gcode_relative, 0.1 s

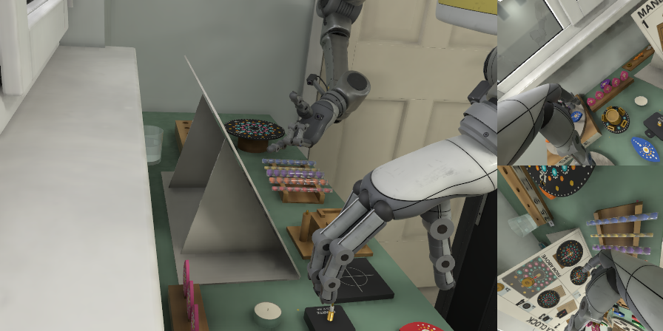R 391 -145 148, 74 61 28, 26 12 -96, 73, tips 9 -10 133, 17 112 134, 7 47 80, -11 43 72. L 434 468 198, 0 0 -100, -100 0 0, 104, tips 9 10 133, 25 -112 135, 6 -113 135, -11 -113 131. Base. Camera 647 840 463, -18 -91 -38, -98 16 9

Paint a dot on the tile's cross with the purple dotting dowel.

T1 G91 G1 X-1.4 Y-0.1 Z-2.4 A0.6 B2.8 C-2.2 S61.3
T1 M100 (thumb) 0.5 3.3 0.1
T1 M100 (index) 0.0 -4.5 -0.2
